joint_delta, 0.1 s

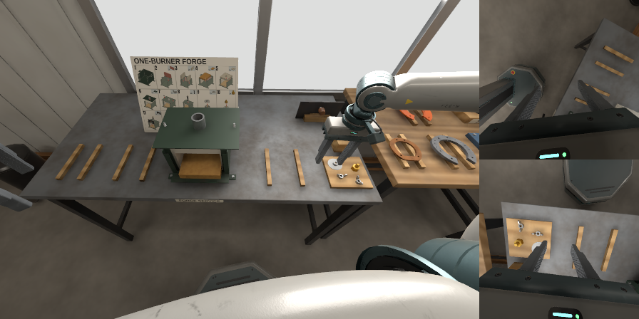R joints 111 72 -123 129 -93 75 -109, 439 -383 841, 0 1 -100, 26 97 1, 62. L joints 103 79 -86 130 103 -101 -17, 412 413 986, 0 0 -100, 94 35 0, 96. Torso joints 630. Base. Camera 126 -14 1347, 59 -11 -80, -19 -98 0

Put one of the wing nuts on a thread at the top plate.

R483585493492463511424500 L501499500499501498500500 T499 B500500500
